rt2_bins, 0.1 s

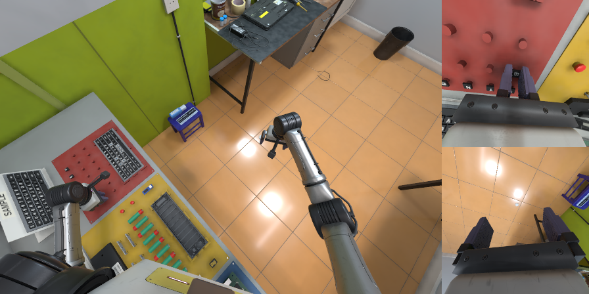R 565 -139 58, 0 0 -100, 0 100 0, 94. L 138 521 22, 0 0 -100, -52 -86 0, 15. Camera 214 14 772, 35 9 -93, 26 -97 0

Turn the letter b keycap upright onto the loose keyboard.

0 128 128 128 128 128 128 0 128 128 129 128 128 128 228
